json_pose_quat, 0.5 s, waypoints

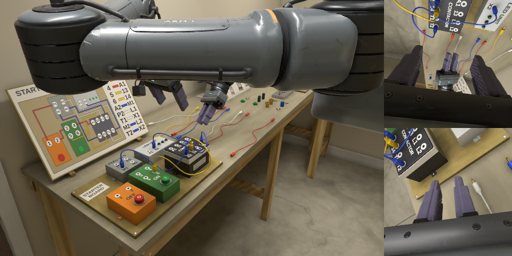R 512 -143 930, 2 73 -68, 90 -30 -30, 22. L 472 77 1079, 1 -50 -87, 100 0 0, 75. Base. Camera -19 642 1353, 54 -72 -43, -80 -60 0
{"right": {"position": [0.512, -0.143, 0.930], "rotation": [0.332, -0.776, -0.487, -0.223], "gripper": 0.022}, "left": {"position": [0.472, 0.077, 1.079], "rotation": [0.183, 0.682, 0.685, -0.180], "gripper": 0.075}, "base": [0.000, 0.000, 0.000]}

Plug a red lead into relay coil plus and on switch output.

{"right": {"position": [0.517, -0.148, 0.875], "rotation": [0.294, -0.651, -0.633, -0.299]}, "left": {"position": [0.460, 0.077, 1.079], "rotation": [0.183, 0.683, 0.684, -0.180]}}
